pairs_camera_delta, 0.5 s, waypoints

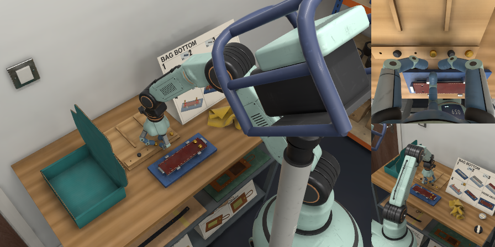R -105 75 1334, 0 67 74, 98 -15 13, 23, tips 0 -20 132, 16 10 133, -17 10 132. Base. Camera 1095, 0 -66 -75

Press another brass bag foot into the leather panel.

position x=-12 y=+5 z=+26 grip=-1 thumb thumb_x=+0 thumb_y=+0 thumb_z=+0 index index_x=+1 index_y=+0 index_z=+0 middle middle_x=+0 middle_y=+0 middle_z=+0 | base forward=+0 left=+0 turn_left=+0.0
